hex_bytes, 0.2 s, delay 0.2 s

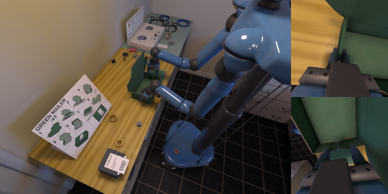R 88 918 982, -2 100 0, -92 -2 39, 67. L -4 962 744, -42 89 19, 40 -1 92, 17. Base. Camera 1003, 2 79 62, 100 -3 0

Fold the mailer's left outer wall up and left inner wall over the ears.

800800800800800800446800800800800800800E94800800800
